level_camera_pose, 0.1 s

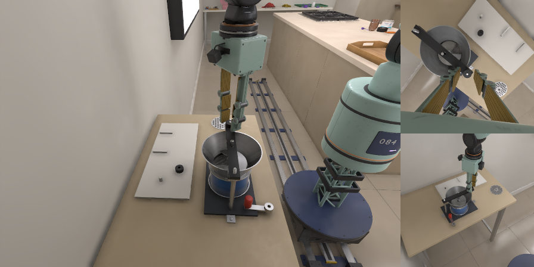R 84 342 524, -1 100 0, -49 0 87, 46. Camera 527, -1 60 80, 100 2 0
R521586381499600500451500587046

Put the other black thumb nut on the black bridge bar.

R520582381499600498450501587042
